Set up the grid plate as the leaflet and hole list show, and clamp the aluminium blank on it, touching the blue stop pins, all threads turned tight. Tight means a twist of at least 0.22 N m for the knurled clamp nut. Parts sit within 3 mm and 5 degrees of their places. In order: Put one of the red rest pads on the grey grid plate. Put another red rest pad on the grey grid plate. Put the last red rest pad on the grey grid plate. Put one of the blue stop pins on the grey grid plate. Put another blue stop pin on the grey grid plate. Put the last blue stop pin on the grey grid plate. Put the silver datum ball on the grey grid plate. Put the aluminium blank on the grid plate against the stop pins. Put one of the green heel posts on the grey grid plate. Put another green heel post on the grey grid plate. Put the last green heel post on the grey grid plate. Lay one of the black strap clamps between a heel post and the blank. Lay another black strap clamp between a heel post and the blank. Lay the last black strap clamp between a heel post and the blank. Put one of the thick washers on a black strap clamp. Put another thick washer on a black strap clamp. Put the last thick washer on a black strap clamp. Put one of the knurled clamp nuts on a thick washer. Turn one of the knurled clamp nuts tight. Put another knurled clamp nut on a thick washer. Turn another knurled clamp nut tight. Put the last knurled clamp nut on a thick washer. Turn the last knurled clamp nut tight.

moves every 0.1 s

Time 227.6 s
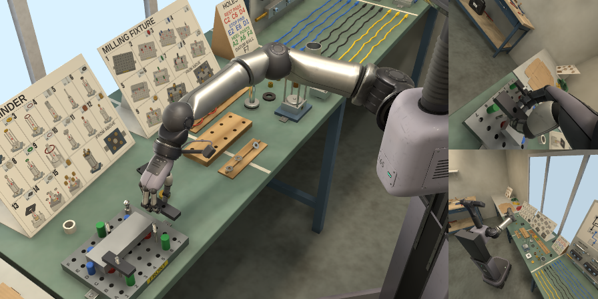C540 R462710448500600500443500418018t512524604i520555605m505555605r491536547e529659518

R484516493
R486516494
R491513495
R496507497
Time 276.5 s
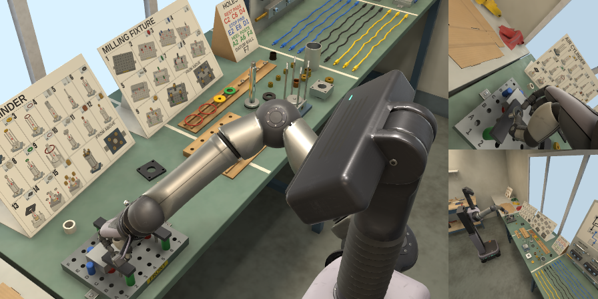C540 R442720421500600500418500557008t515524591i515552592m505538554r491536548e524644436

R501502500
R500503499
R500504499
R500506499
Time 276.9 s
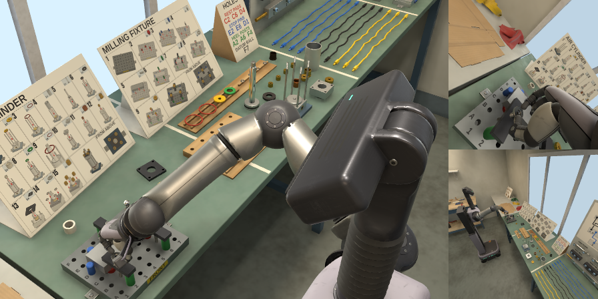C540 R442722421500600500418500557008t515524591i515552592m505538554r491536548e524644436

R500505499
R500504499
R500502499501500500500
hold
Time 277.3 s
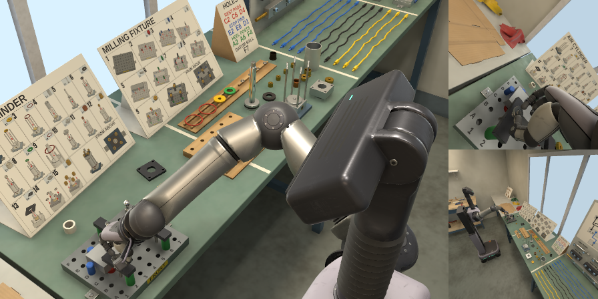C540 R442723421500600500418500557008t515524591i515552592m505538554r491536548e523645436

hold
hold
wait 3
R500501499
R500502499
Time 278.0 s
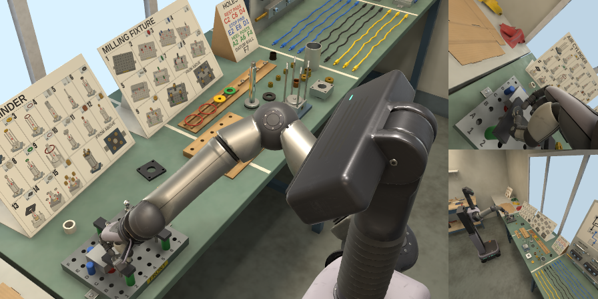C540 R442723421500600500418500557008t515524591i515552592m505538554r491536548e523645436

R500505499
R500506499
R500506499
R500504499t500503499i501496499
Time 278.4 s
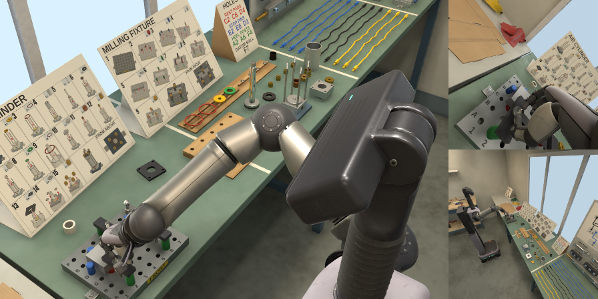C540 R442725421500600500418500557008t515524591i515552592m505538554r491536548e522646436

Rt500501500i500499500
Rt500499500i500501500
Rt500497500i500503500
Rt500496500i500504499
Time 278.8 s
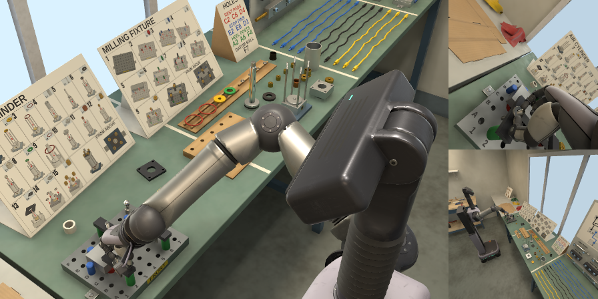C540 R442726421500600500418500557010t515522591i515554592m505538554r491536548e522646436

Rt499493501i499509499m500499503r500499503
Rt499496500m500499506r500498505
Ri499505500m500499506r500498505
Rm500500505r500499504
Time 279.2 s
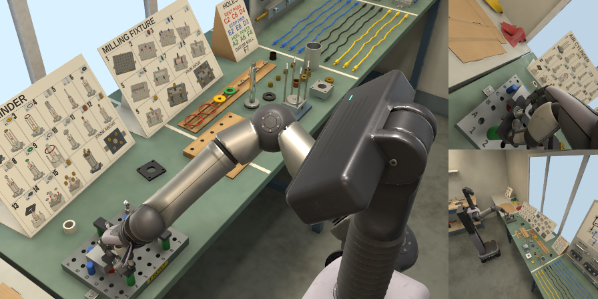C540 R442726421500600500418500557018t514518591i514561592m505536559r491534553e522646436

Rm500500503r500500503
Rm500500502
hold
Rm500500501
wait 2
R502495501
R504490505
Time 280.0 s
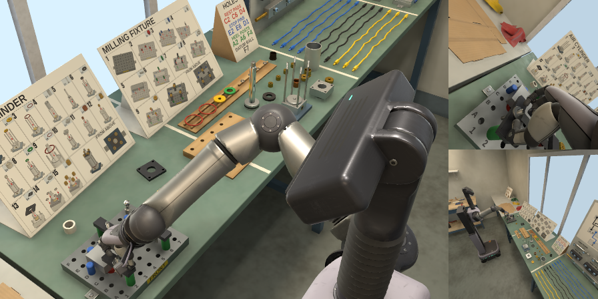C540 R442725421500600500418500557019t514518591i514562592m505536562r491534555e522646436

R512486516
R520486527e528494517
R530489542e540497524
R537494553e548500527
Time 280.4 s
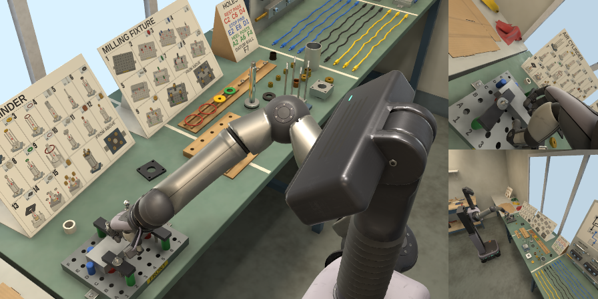C540 R447721429500600500418500557019t514518591i514562592m505536562r491534555e530644441

R542497559e552502526
R544499560e554505524
R544500560e554508520
R543501561e553511517
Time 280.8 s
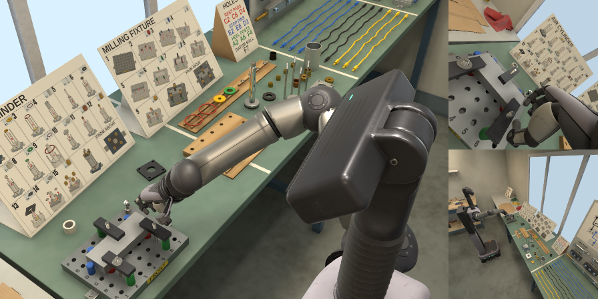C540 R461721450500600500418500557019t514518591i514562592m505536562r491534555e548645449

R543502561e550513513
R543502561e548515510
R543503561e544516507
R543504561e540518505
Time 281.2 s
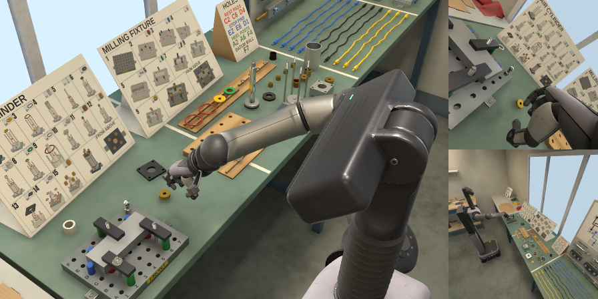C540 R475722471500600500418500557019t514518591i514562592m505536562r491534555e564650454

R543506561e535518503
R543508561e530519502
R543509561e524520502
R543510561e520520501
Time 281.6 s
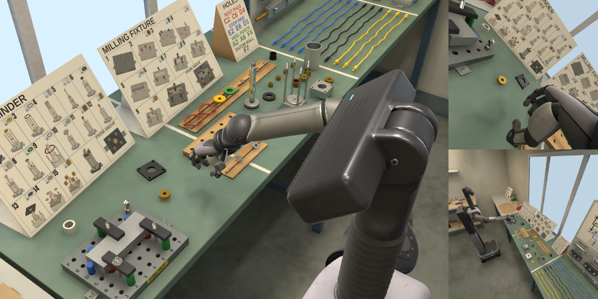C540 R489724492500600500418500557019t514518591i514562592m505536562r491534555e575656455

R543510561e513520502
R543510560e506520503
R539511555
R533512547
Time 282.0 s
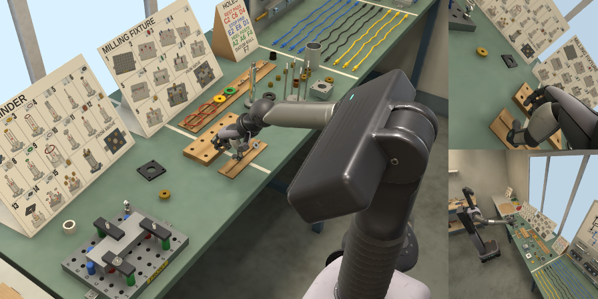C540 R504729514500600499418500557019t514518591i514562592m505536562r491534555e577664456

R523512533
R514511519501501500500
R506507508
hold
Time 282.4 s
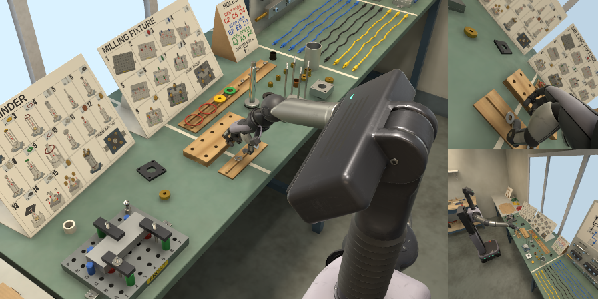C540 R509732521500600500418500558019t514518591i514562592m505536562r491534555e576666456

hold
R500499499
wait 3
R500504500
R500509501500499499500
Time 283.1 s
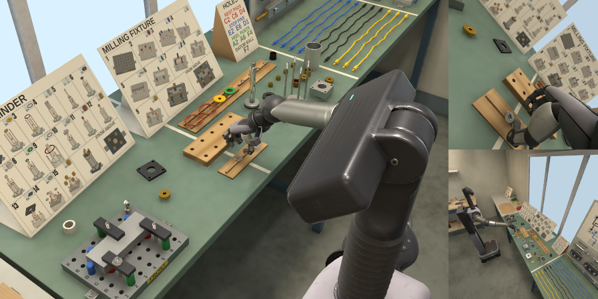C540 R509733522500600500419500558019t514518591i514562592m505536562r491534555e576666456

R500517501
R500521501
R500519500
R500514500
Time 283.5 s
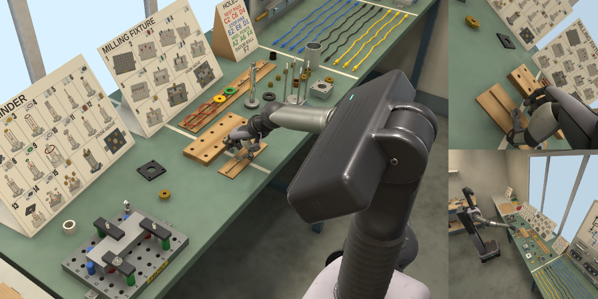C540 R509739522501600500418501557019t514518591i514562592m505536562r491534555e573668457

hold
hold
hold
Rt500504500i501496500
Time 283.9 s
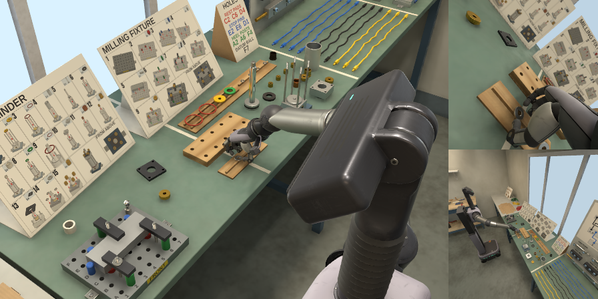C540 R509741522501600500418501557019t514518591i514562592m505536562r491534555e572669457

Rt500505500i501495500
Ri500495500
Ri500495500
Ri500495500
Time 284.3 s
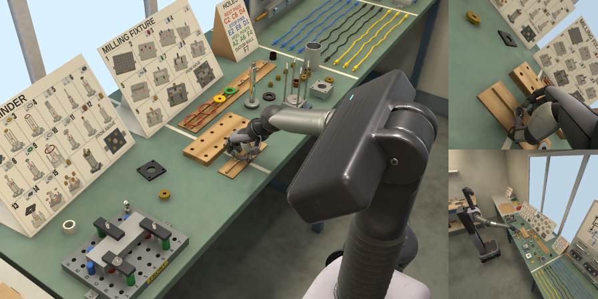C540 R509741522501600500418501557011t514522591i514555592m505536562r491534555e572669457

Rt500501500
Rt500502500
Rt500503500
Rt500501500
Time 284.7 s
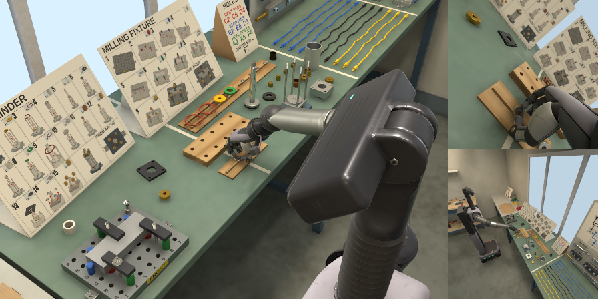C540 R509741522501600500418501557008t514524591i515553592m505536562r491534555e572669457

Rt500501499i500497499m500500499
Rt500502498i501495498m500500497r500500497
hold
Rt501504498i501495498m500500497
